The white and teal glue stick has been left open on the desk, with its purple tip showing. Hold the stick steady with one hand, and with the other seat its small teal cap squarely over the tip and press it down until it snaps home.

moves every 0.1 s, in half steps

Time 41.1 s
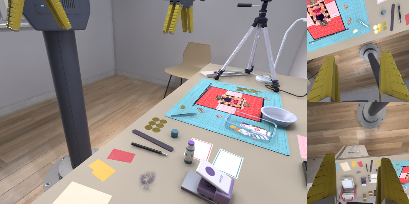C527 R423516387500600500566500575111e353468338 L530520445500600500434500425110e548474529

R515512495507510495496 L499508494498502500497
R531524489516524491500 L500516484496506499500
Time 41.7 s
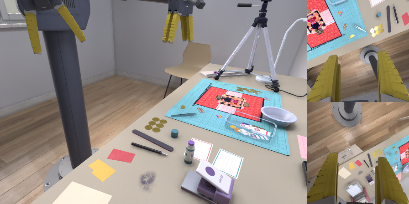C527 R439527382518596523587474541099e350488339 L530528437502600495427498432099e548480524

R580556473535556479496e488620524 L495552450491518494495
R580554475536556477500e490622533 L495554450489518493500
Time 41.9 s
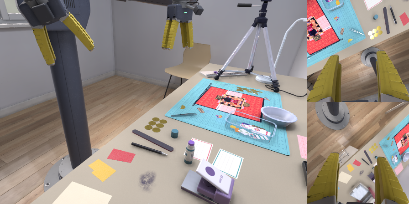C527 R447533380529591531591464519096e350500341 L530534432504600492422498437095e548484520

R578554475536556477496 L496552448489518495495
R580554473536556477500 L497552448489518495500
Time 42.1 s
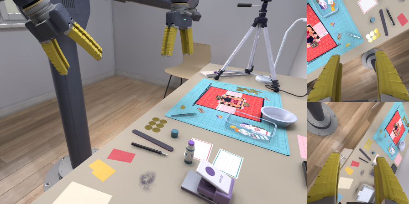C527 R455538377542584535590457496092e349511345 L529539426504599488418497442090e547489517

R582554474536556477495 L496552448489518493495
R580554471534558477500 L495552450489518493500
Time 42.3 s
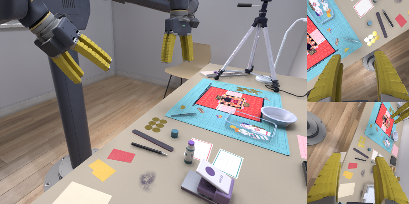C527 R464544374554576536584453473088e349522349 L529545421506599485415497448086e546494514

R580552471534558477495 L495552450489518493495
R578552471536556477500e515612577 L497552448489518495500
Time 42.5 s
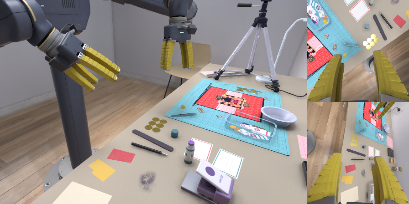C527 R472549371566567533573452451084e350533355 L528550415506598481411497454082e545499511

R578554471536556477495 L496554448491518496495e481556473
R578554471536558477500 L495554450491518494500
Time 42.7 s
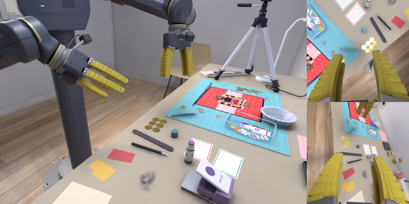C527 R478554369574560530562455436080e353544364 L528554411506597479409496458078e543504508

R580554471536558477494 L495554450489518493494
R580552471534558477500 L496552448489518493500
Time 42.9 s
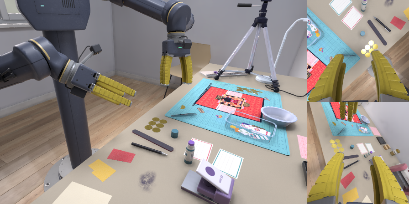C527 R488561366585549519540463416075e357553373 L527562405507596474406497466073e541509505

R580552471534558479494 L496552448489518495495
R578552471535560479500 L495552450489518495500
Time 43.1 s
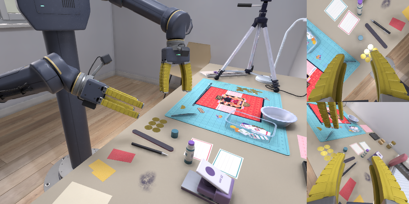C527 R497566363591541507520472406070e362561384 L527567399506595471404498472069e539514502

R578552471535560479495e588560637 L497552452489516493493
R574554472534556479500e595542634 L496552454491514494500
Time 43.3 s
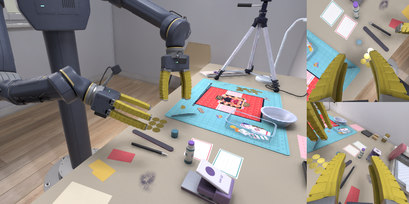C527 R505571360593535494499484401067e371567397 L527572394506594467402499478064e537518500

R570558473529550482495e598520621 L498550456491512496494
R561560477522538486500 L500548465493510496500
